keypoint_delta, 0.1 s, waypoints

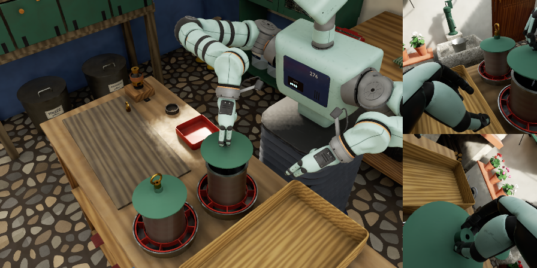R 36 675 723, -2 100 1, -25 1 -97, 17, tips 12 24 104, 18 54 105, 3 54 105. L 199 678 612, -35 82 45, 79 0 62, 23, tips 12 -14 105, 13 -64 105, 5 -36 62. Base. Camera 936, -4 67 74, 100 5 0

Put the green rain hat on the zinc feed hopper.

R500503500496500487503500516t502514495i499490497m500497499 L499500501497501496504500501t500500500i500500500m500499500 B500500500
